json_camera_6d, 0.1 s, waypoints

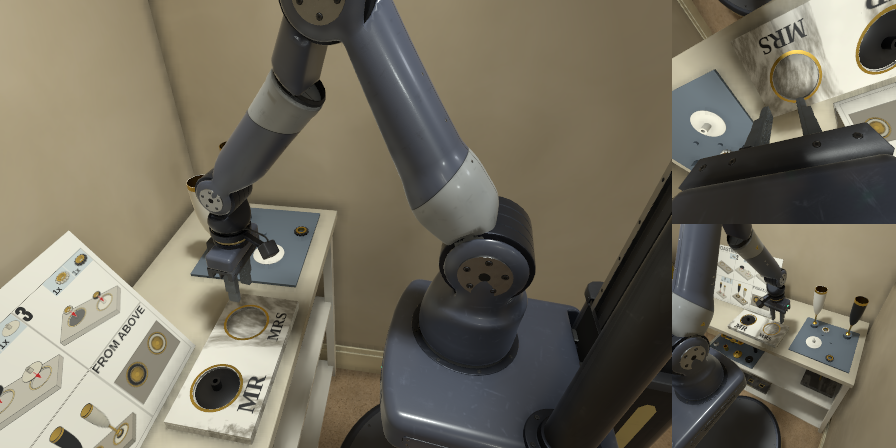R -185 121 761, -3 79 61, -26 58 -77, 37. Base. Camera 638, -2 -80 -60
{"arm": {"position": [-0.185, 0.121, 0.761], "rotation": [0.964, 0.187, -0.190, -0.265, 0.577, -0.773], "gripper": 0.037}, "base": [0.000, 0.000, 0.000]}

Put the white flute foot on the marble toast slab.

{"arm": {"position": [-0.182, 0.102, 0.785], "rotation": [0.961, 0.218, -0.169, -0.267, 0.581, -0.769], "gripper": 0.037}, "base": [0.001, 0.000, 0.000]}
